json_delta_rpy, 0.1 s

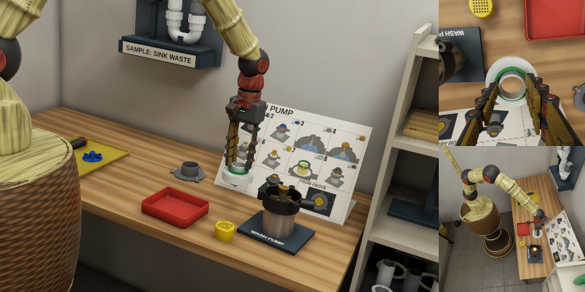R 554 -368 156, -1 0 -100, 18 98 0, 42. Base. Camera -635 -738 666, 88 32 -36, 38 -92 11

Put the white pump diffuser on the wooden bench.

{"arm": {"position": {"x": 6.9, "y": 15.5, "z": -16.5}, "grip": 0.29}}
